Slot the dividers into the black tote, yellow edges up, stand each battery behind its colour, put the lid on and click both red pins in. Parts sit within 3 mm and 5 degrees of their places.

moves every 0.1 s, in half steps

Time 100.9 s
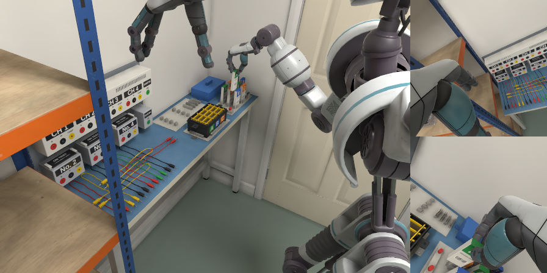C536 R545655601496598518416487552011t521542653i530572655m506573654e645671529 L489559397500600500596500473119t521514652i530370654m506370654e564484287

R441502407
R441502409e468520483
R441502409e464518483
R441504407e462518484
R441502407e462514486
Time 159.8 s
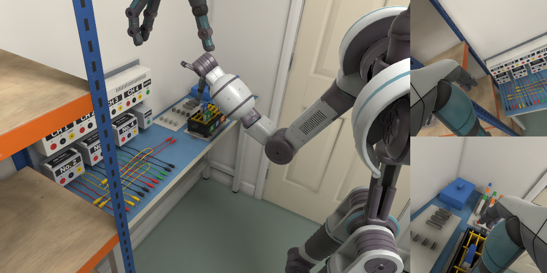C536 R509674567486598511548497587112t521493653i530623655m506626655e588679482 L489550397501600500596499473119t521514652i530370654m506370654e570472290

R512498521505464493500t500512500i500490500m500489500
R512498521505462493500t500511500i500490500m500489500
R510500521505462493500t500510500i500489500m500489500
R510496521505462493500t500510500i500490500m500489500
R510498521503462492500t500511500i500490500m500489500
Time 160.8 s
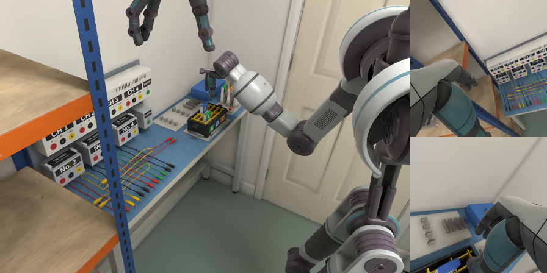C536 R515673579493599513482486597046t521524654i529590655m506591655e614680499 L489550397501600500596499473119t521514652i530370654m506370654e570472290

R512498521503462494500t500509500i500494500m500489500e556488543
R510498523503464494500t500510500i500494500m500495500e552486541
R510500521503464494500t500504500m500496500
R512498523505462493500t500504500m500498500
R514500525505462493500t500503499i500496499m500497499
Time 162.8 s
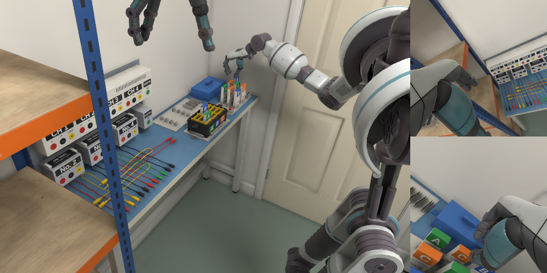C536 R548675642496598517416487552023t522537653i529579655m506580655e650648542 L489550397501600500596500473119t521514652i530370654m506370654e570472290

R548510582
R534506561
R517502530
hold
R500500498500502500500
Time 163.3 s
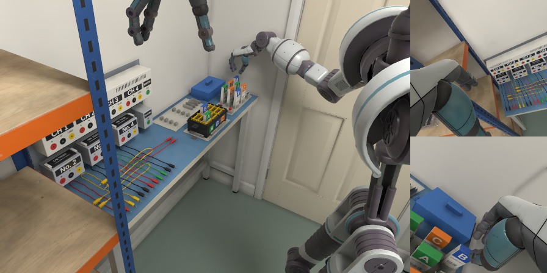C536 R555677655496598517416487552023t522537653i529579655m506580655e649643546 L489550397501600500596500473119t521514652i530370654m506370654e570472290

hold
R500500500500500500500
R500510498
R498530498500498498500
R496546498e489516489
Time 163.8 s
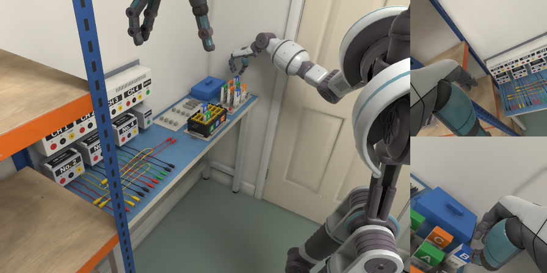C536 R555679654496598517415488552023t522537653i529579655m506580655e649644546 L489550397501600500596500473119t521514652i530370654m506370654e570472290

R498550500
R498538500t500503500i500495500m500497500
R498518502t500505500i500493500m500495500
R496504502t500505500m500495500
Rt500505500i500493500m500495500
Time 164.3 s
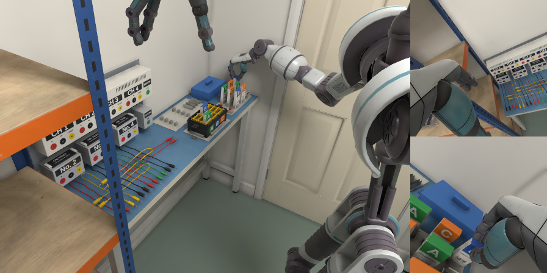C536 R554687654496598517415488552015t522540654i529574655m506576655e647646544 L489550397501600500596500473119t521514652i530370654m506370654e570472290

Rt499500500i500498500m500494500
Rt500505498i500495498m500499499
Rt501514496i500491496m500497498
Rt502522493i500487495m500496497
Rt502523492i500486495m500494497
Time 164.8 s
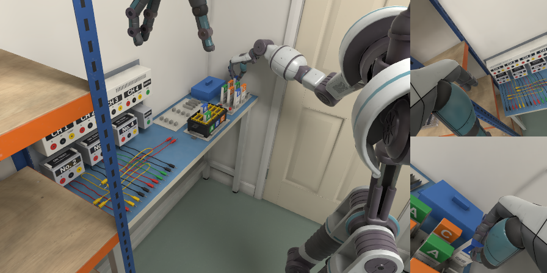C536 R554687654496598517415488552012t521541653i530572655m506574654e646646544 L489550397501600500596499473119t521514652i530370654m506370654e570472290

R500490500m500493497
R500470498t502522493
R500444498
R500418498i499485494
R500398498
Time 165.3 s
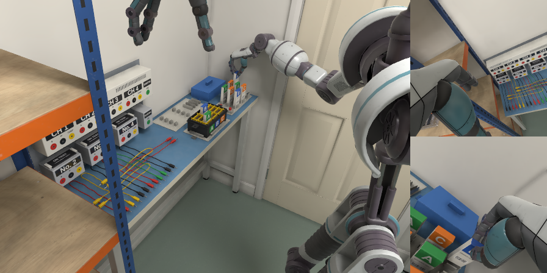C536 R554677654496598517415488552011t522542653i530572655m505574654e648644546 L489550397501600500596499473119t521514652i530370654m506370654e570472290

R498390496
R492404479
R479426450
R468456421
R463482405
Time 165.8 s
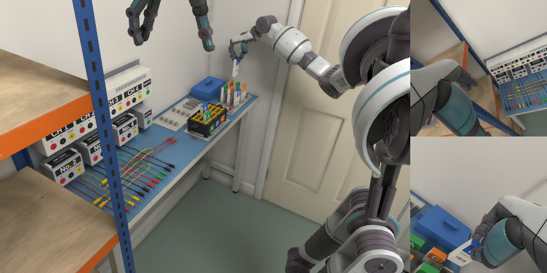C536 R552656648496598518415488552011t521541653i530571655m505574654e651640548 L489550397501600500596499473119t521514652i530370654m506370654e570472290

R460498397
R460504395e503540468
R460504397
R460504399
R460504397
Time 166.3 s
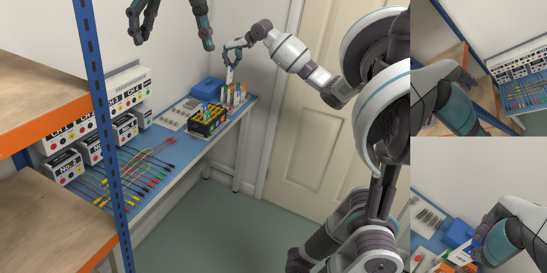C536 R541655619496598518416487552011t521541653i530571655m505574654e653649540 L489550397501600500596499473119t521514652i530370654m506370654e570472290

R460504397
R460502397
R460502397
R460504397
R460504399
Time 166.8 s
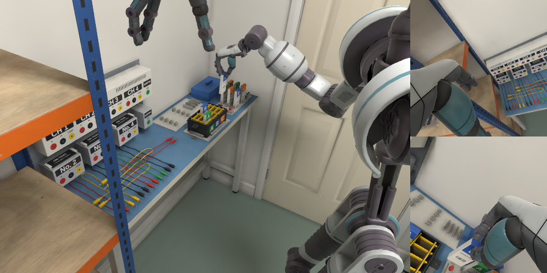C536 R530655592496598518416487552011t521541653i530571655m505574654e650656535 L489550397501600500596499473119t521514652i530370654m506370654e570472290

R460502399
R460502397e468526479
R460502399e464526477
R462504403
R471500424
